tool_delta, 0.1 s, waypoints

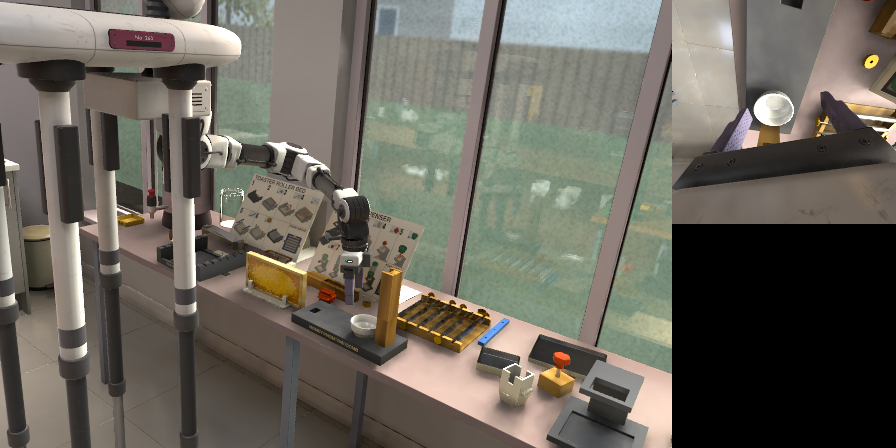R 97 608 1302, 9 100 -1, 26 -1 97, 97. Base. Camera 733, 2 31 95, 100 -8 0

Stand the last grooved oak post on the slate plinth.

R527547474499529517467 B500500500
